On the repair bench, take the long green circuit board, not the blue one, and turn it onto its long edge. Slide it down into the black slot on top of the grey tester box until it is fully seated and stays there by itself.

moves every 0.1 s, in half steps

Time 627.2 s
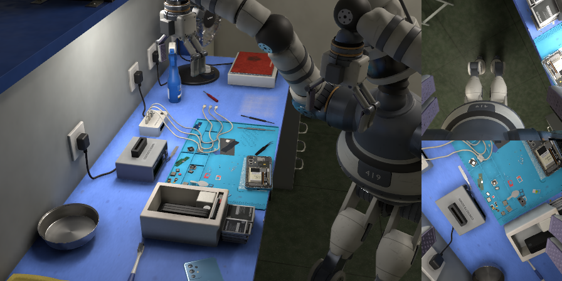C531 R478619541500600500573500432120e535589518 L565622474500600500426500568120e617590439

R500500500500500500497
R499506502500504500500
R498514504500512500488
R498530508497526501500
R496550512496542503486
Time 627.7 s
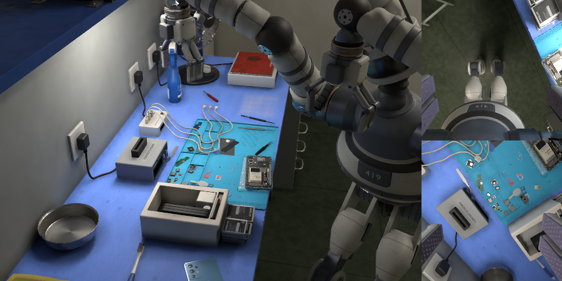C531 R478623542499600499564499423105e535590516 L565622474500600500426500568120e617590439

R494568515496556503500
R493582517498564504486e485534463
R493588519498566504500e482540461
R493590517498568504487e482544461
R494590515498566504500e482544466
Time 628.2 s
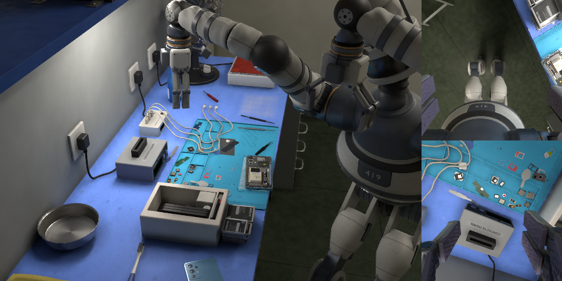C531 R476645546495600498512498401072e532598508 L565622474500600500426500568120e617590439

R495592513498566504494e481548468
R496594512500566504500e484552467
R497594510500566504500e484556467
R498596508502562505500e484558469
R499598506502558505500e485560472
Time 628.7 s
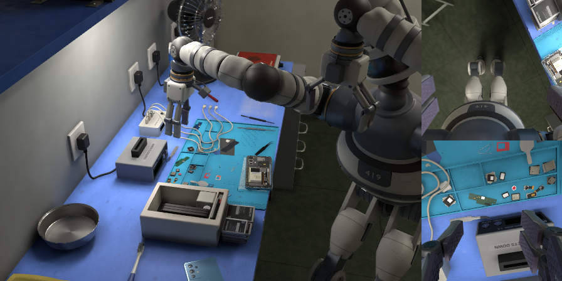C531 R475670549491600501456497410068e527611500 L565622474500600500426500568120e617590439

R500596504501548503500e487556477
R498586504501534503500e489550483
R499564502501518503500e492536489
R500542500e495526493
R501522498e496512498
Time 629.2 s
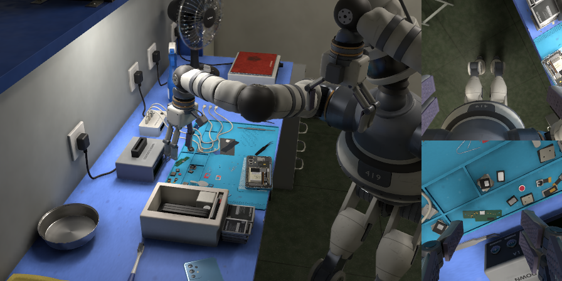C531 R475687549490599504438496422068e524623496 L565622474500600500426500568120e617590439

R500510500
hold
hold
R502500501500500500475
R502508505502500501500
R503516511503498504460
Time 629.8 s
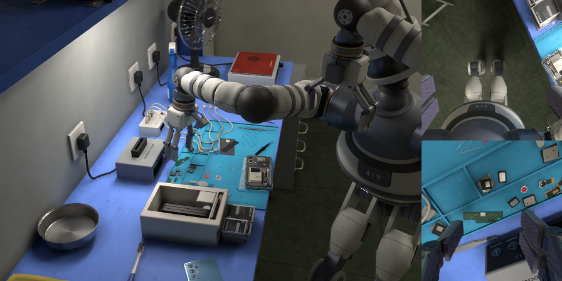C531 R475688550489599504438497422068e524624496 L565622474500600500426500568120e617590439

R504522513504498505460
R502522513504498505460
R503524508503500504475
R502522505
R503514504
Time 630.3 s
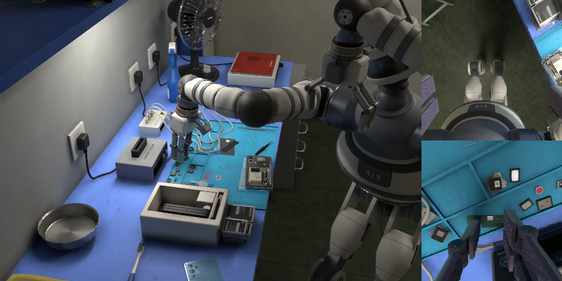C531 R476694552486599506439496421025e524626495 L565622474500600500426500568120e617590439

R501504503502500501500
R500500500
hold
hold
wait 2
R500502500
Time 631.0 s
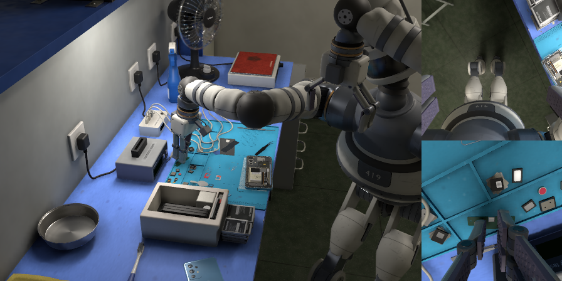C531 R476695553486599507439497421013e524626495 L565622474500600500426500568120e617590439

R500506500
R500510500
R500512500
R500512500
R500510500
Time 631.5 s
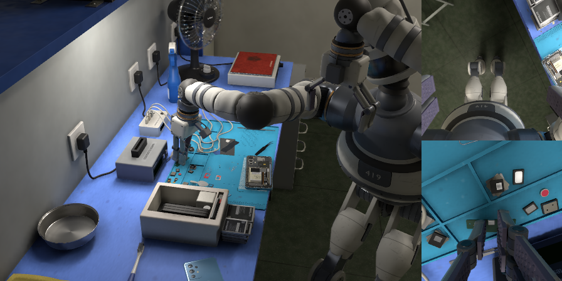C531 R476696553485599507439497421013e523627495 L565622474500600500426500568120e617590439

R500500500
hold
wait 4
R500500500500500500494
hold
hold
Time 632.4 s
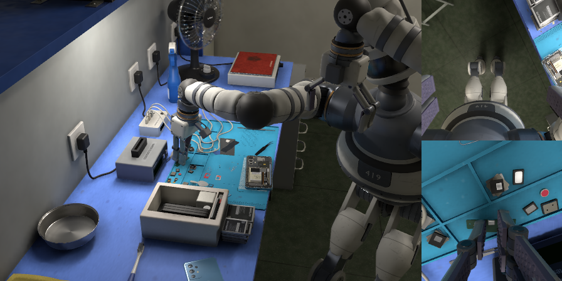C531 R476696552486599507439497421013e523627495 L565622474500600500426500568120e617590439

hold
hold
hold
R500500500
R502500501500500500497
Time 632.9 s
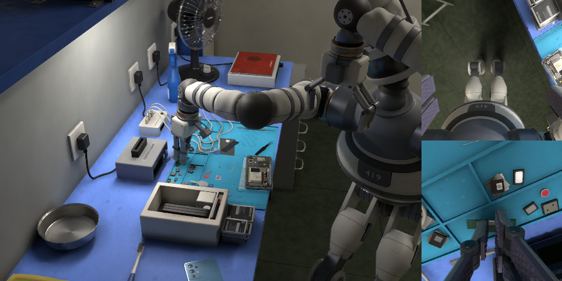C531 R476696553486599507439497421008e523627495 L565622474500600500426500568120e617590439

R504500502
R505500503
R508500502
R512500504
R512500504
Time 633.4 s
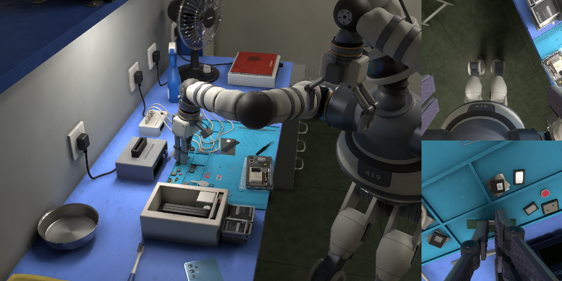C531 R477696553485599507439496421007e524627495 L565622474500600500426500568120e617590439

R510500503
hold
hold
hold
hold
hold
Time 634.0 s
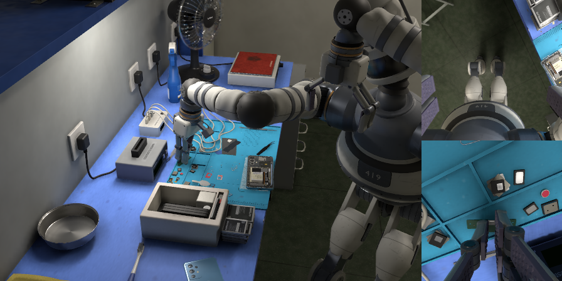C531 R477696553485599507439496421007e524626495 L565622474500600500426500568120e617590439

hold
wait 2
L499520502505498507484
L497542505511498514460
L494568508518496523460
L490584511522494527460e534542425
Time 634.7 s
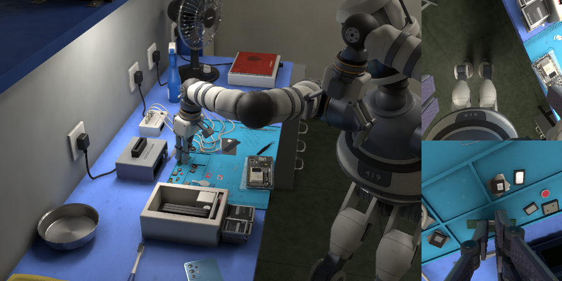C531 R477696553485599507439496421007e524626495 L564632475488599508426486565118e621593432

L492596512525492529500e537554420
L492596512526494532460e539558425
L488598514526494532460e536558435
L484598519526494532460e526558446
L469596529524494528460e500550466
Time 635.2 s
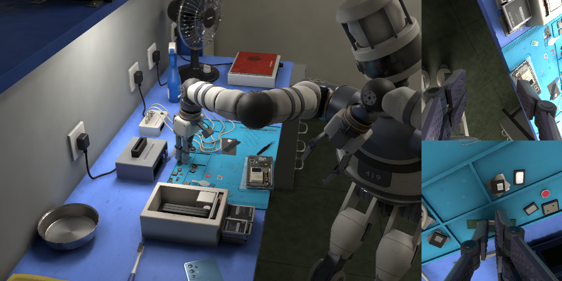C531 R477696553485599507439496421007e524627495 L560657479462588527430453554048e629607415

L456592542519494524460e469542486
L441584553516496517462
L434574558513498514500
L428570560510498512500e415532533
L428568560507498513500e415540537
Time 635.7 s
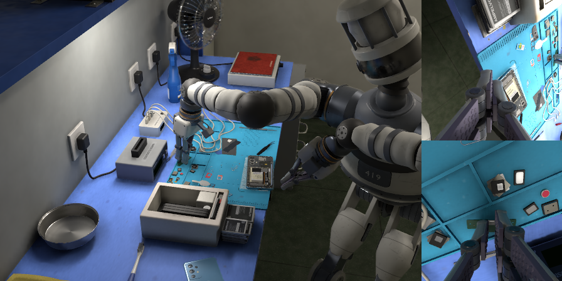C531 R477696553485599507439496421007e524626495 L544677493450579536436439546000e614615418

L429570558507498513500e420552537
L433572555508498511500e425568536
Re498500499 L447566542507498508500e442566529
L460558529503498506500
L478544516502498505500
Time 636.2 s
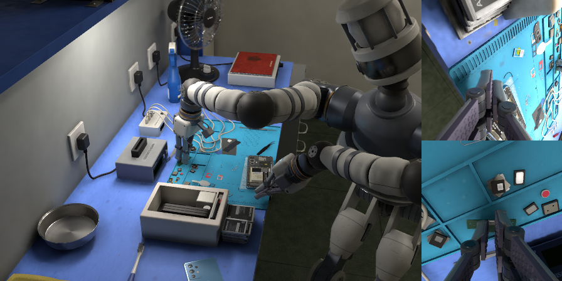C531 R477696553485599507439496421007e524627495 L531694504445574539439433542000e597630427

L487526507
L492520503
L494516503
L496510503
hold
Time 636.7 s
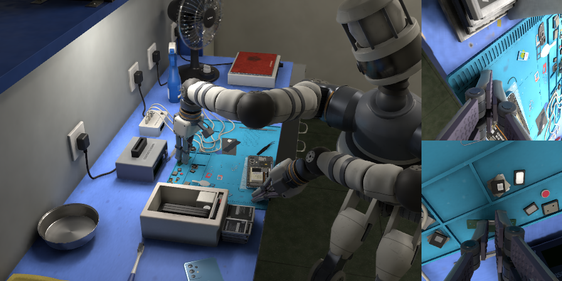C531 R477696553485599507439496421007e524627495 L530697505443573539440432542000e595634428

hold
R504500500 L497510501
L497514501
hold
R507500499
hold
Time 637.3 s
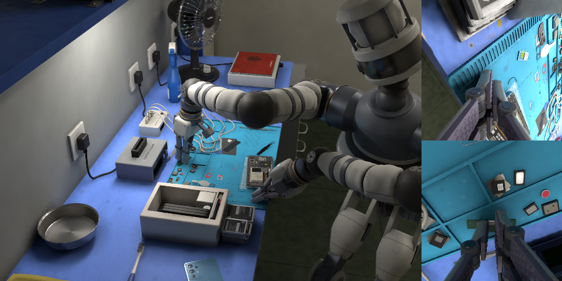C531 R477696553485599507439496421007e524627494 L530697505443573539441431542000e595635427

R510500498
hold
hold
hold
hold
R510500498497498496500
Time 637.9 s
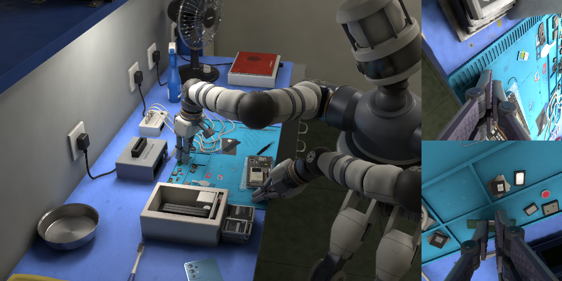C531 R478696553484598507439496421007e524626494 L530697505443573539441431542000e595635427

hold
R512500499500498496500
R512500499500496496500
hold
hold
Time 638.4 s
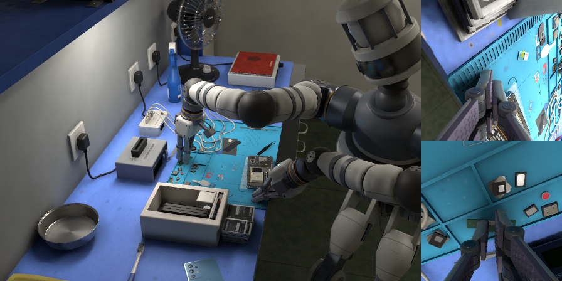C531 R478696553484598507440496420007e524626494 L530697505443573539441431542000e595635427

R509500496500498496500
hold
R508500497499496497500
hold
R508500497
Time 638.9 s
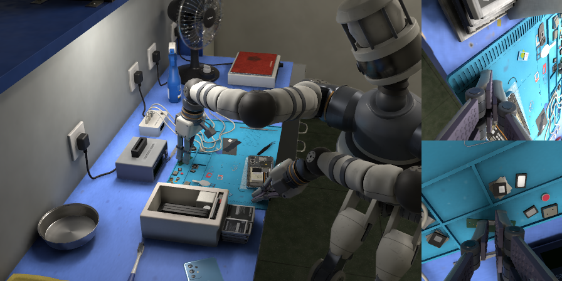C531 R478696553483598507441496419007e525626494 L530697505443573539441431542000e595635427

R508500497498500495500
hold
hold
R510500498
R510500498499500497500
R510500498499502497500
